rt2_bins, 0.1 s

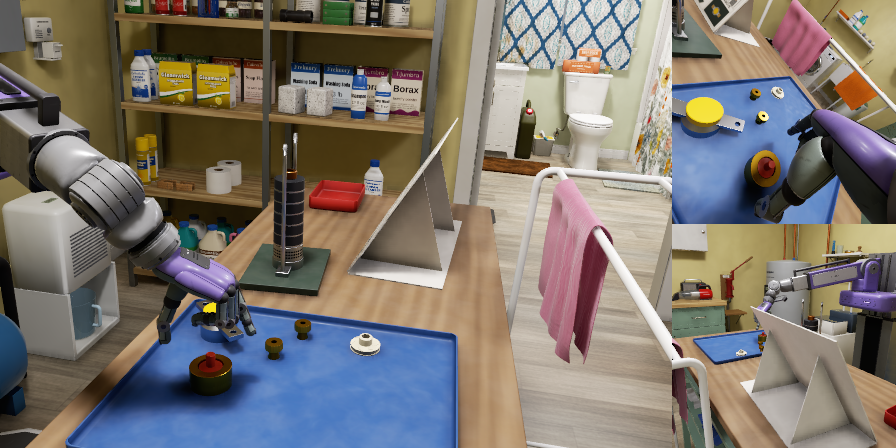R 623 -179 84, 0 1 -100, 93 38 0, 65, tips 15 -9 122, 16 103 119, 6 37 88, -9 33 83, -19 33 75. Base. Camera 908 -838 503, -17 92 -34, 98 19 5

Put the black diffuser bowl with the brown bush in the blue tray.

0 131 130 131 129 128 124 95 128 131 128 128 125 129 128 128 128 128 128 128 128 128 127 128 128 128
